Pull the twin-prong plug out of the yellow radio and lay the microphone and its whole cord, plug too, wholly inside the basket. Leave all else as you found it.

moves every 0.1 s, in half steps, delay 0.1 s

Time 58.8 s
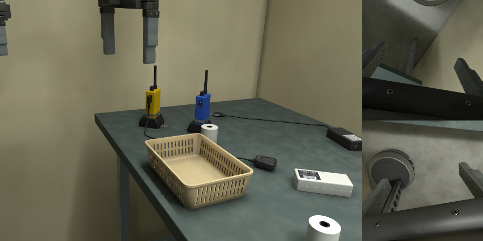C519 R473523396500600500569500428110e442440344 L375534471500600500431500573110e349443524

hold
B503500496
B512500484
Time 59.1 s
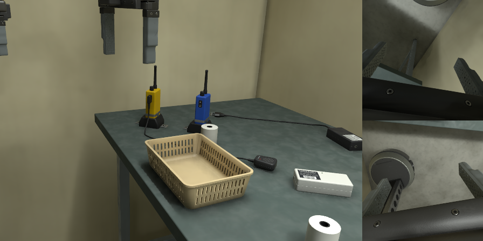C519 R473523396500600500569500427110e442440344 L375534471500600500431500573110e349443524

B525499468
R506504500 B537498452
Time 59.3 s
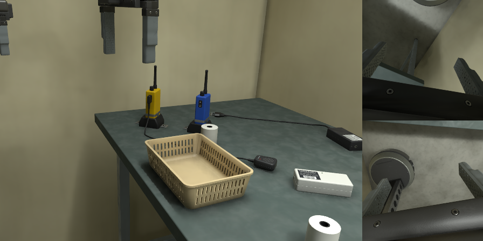C519 R474522392501600500566499424110e442440342 L380534472501600500435500576110e357443526

R510506501 B546498442
B552497435
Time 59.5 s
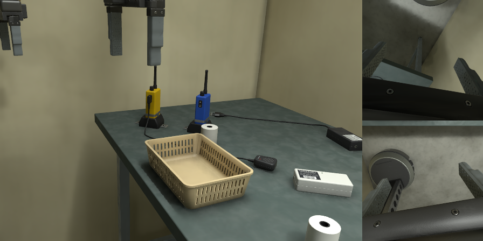C519 R480523385500600500559499419110e443440337 L392534473500600500441500581110e373443528

L502500498 B556497429
B557496426
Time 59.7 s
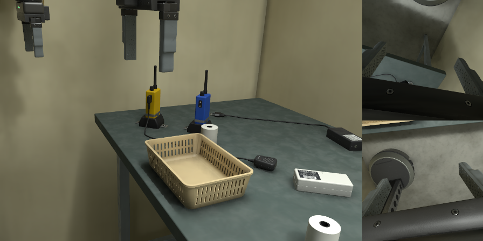C519 R485523376500600500550500414110e443440332 L407535473500600500450500587110e394443529

R498500496 B554497431
B549497438
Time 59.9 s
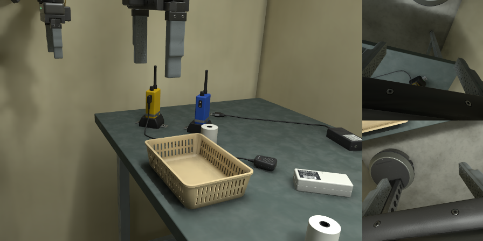C519 R489523367500600500541500409110e442440327 L421534470500600500459500591110e413443528

B540498450
R498498502 B529499464
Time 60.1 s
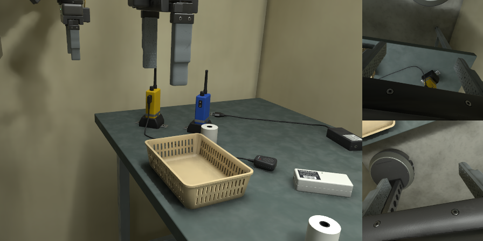C519 R491524359500600500534500406110e441441323 L432535468499600500466500594110e429443526

B517499479
R494494504
